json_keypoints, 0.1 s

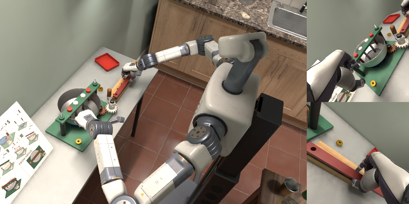R 575 -298 67, 4 0 -100, 100 0 4, 11, tips 15 29 124, 15 64 125, 6 45 63, -10 42 56, -22 42 51. L 549 187 198, 21 -14 -97, -80 54 -26, 20, tips 15 -23 125, 15 -72 126, 6 -43 74, -10 -40 66, -21 -39 60. Base. Camera 154 828 1227, 14 -66 -74, -91 -38 17
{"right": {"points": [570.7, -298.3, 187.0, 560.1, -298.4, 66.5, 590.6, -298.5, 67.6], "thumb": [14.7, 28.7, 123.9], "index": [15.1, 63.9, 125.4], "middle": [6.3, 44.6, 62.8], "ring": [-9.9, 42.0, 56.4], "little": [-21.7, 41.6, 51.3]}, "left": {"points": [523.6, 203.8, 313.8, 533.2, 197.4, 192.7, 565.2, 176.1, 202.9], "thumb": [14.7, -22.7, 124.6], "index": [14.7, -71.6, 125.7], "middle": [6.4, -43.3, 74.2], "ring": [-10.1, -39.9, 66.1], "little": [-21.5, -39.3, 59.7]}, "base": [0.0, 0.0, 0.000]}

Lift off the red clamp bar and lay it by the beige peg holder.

{"right": {"points": [571.3, -297.0, 176.2, 565.9, -297.3, 55.9, 585.9, -297.2, 56.7], "thumb": [17.1, 46.8, 118.1], "index": [18.2, 44.8, 119.1], "middle": [6.3, 44.7, 62.7], "ring": [-10.4, 41.5, 56.9], "little": [-21.2, 41.2, 51.6]}, "left": {"points": [522.7, 204.6, 313.9, 532.3, 198.2, 192.8, 564.5, 176.7, 203.0], "thumb": [14.9, -23.3, 124.6], "index": [14.7, -70.9, 125.6], "middle": [6.3, -43.5, 74.5], "ring": [-10.2, -40.1, 65.5], "little": [-21.0, -39.4, 59.4]}, "base": [0.0, 0.1, 0.000]}
